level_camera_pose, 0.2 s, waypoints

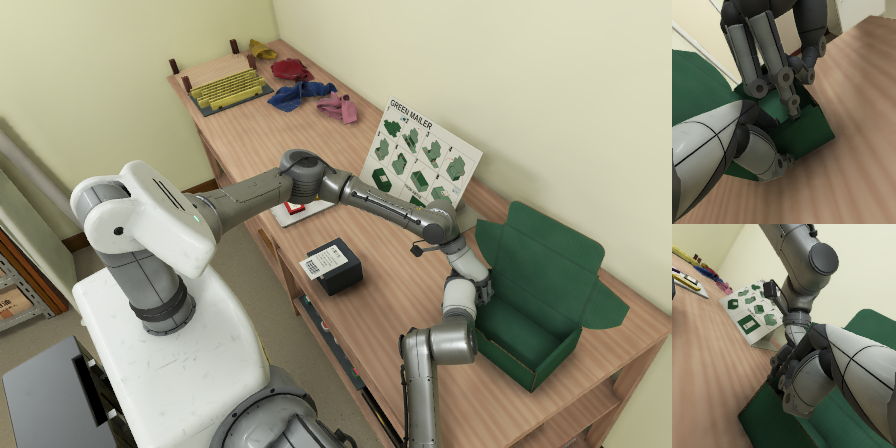R 164 920 697, 15 86 50, 24 -52 82, 0, tips 23 48 87, 18 55 136, 7 47 80, -11 44 72. L 205 985 740, 1 100 0, -65 0 76, 4, tips 17 -42 132, 25 -61 134, 6 -62 133, -12 -63 130. Base. Camera 1016, -9 68 73, 99 13 0
R541730424515586550524448582000t500500500i500500500m500500500r500500500 L551746435501600500435500576004t500500500i500500500m500500500r500500500 B500500500

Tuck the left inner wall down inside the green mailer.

R541736424514587548525450583000i501497499r500499500 L551748435500600500435500576000t503474488i498514495m500506498r500502499
